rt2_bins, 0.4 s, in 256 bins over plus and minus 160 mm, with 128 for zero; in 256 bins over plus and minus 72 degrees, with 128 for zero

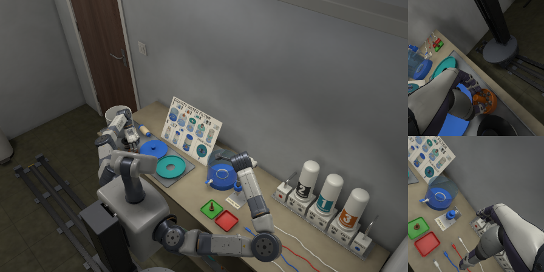R 481 -200 404, 0 0 -100, 92 39 0, 96, tips 15 -12 123, 21 106 124, 4 106 125, -13 107 122, -28 104 102. L 410 629 56, 0 0 -100, 27 96 0, 25, tips 15 -27 125, 23 -66 125, 7 -67 125, -10 -40 66, -21 -39 60. Base. Camera -320 -769 1519, 52 53 -67, 71 -71 -1

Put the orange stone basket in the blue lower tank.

0 128 128 128 128 128 128 0 128 128 128 128 128 128 128 128 128 128 128 128 128 128 128 128 128 128 128 128 128 213 128 123 128 128 131 128 128 132 128 128 128 128 128 128 128 128 128 128
